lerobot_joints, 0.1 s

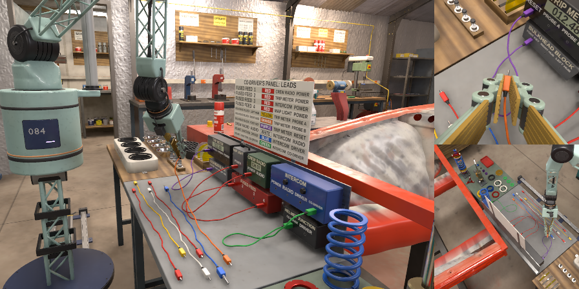R joints -38 57 127 -92 -37 -5, 347 506 163, -43 43 -79, 71 70 0, 11. Torso joints 318. Camera 1513 123 483, -88 42 -23, 42 91 1
{"j1.pos": -38.0, "j2.pos": 56.8, "j3.pos": 126.6, "j4.pos": -92.5, "j5.pos": -37.1, "j6.pos": -5.2, "grip.pos": 6, "t1.pos": 317.7}

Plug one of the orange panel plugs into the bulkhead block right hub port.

{"j1.pos": -40.0, "j2.pos": 57.0, "j3.pos": 130.4, "j4.pos": -76.1, "j5.pos": -39.3, "j6.pos": -11.5, "grip.pos": 0, "t1.pos": 317.6}
